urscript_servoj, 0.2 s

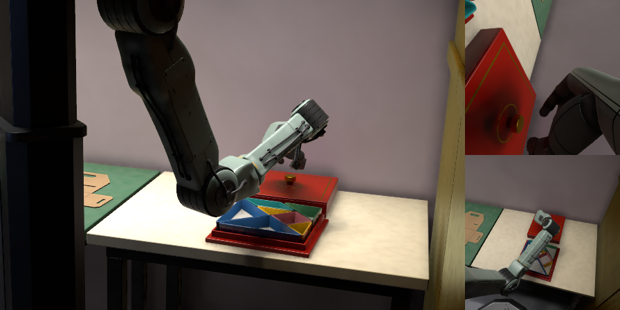R joints -17 20 93 47 -75 -110, 649 334 104, 66 35 -67, -42 90 6, 24, tips 19 26 148, 20 86 150, 8 53 90, -13 48 80. Torso joints 600. Base. Camera -432 -1163 609, 50 83 -26, 86 -51 4
servoj([-0.2967, 0.3502, 1.6231, 0.8253, -1.3015, -1.9244])
rq_move(202)
set_thumb([0.019, 0.026, 0.148])
set_index([0.020, 0.086, 0.150])
set_middle([0.008, 0.053, 0.090])
set_ring([-0.013, 0.048, 0.080])
set_torso([0.600])
set_base([0.000, 0.000, 0.0000])

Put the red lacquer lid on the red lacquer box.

servoj([-0.2993, 0.3457, 1.6123, 0.8224, -1.2891, -1.9273])
rq_move(203)
set_thumb([0.019, 0.027, 0.148])
set_index([0.020, 0.084, 0.150])
set_middle([0.008, 0.053, 0.089])
set_ring([-0.014, 0.049, 0.079])
set_base([0.000, 0.000, 0.0001])
